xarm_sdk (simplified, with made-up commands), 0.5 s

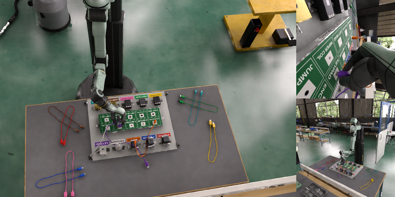R 581 197 866, 66 20 -72, -26 96 2, 3, tips 18 41 149, 21 71 151, 9 54 76, -14 51 68. Base. Camera 1405 310 2754, -49 3 -87, -9 99 8
arm.set_servo_cartesian([581.0, 197.0, 866.4, 178.0, 43.7, -166.0])
arm.set_gripper_position(23)
arm.move_thumb(18.2, 40.6, 148.7)
arm.move_index(21.1, 71.5, 150.7)
arm.move_middle(8.6, 54.2, 76.3)
arm.move_ring(-13.7, 51.5, 67.7)
base.move(0.0, 0.0, 0.0)

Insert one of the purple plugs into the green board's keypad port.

arm.set_servo_cartesian([580.5, 194.8, 859.0, 178.2, 43.5, -165.9])
arm.set_gripper_position(0)
arm.move_thumb(22.2, 63.6, 140.7)
arm.move_index(26.1, 46.5, 140.7)
arm.move_middle(8.5, 54.2, 76.2)
arm.move_ring(-13.6, 51.5, 67.6)
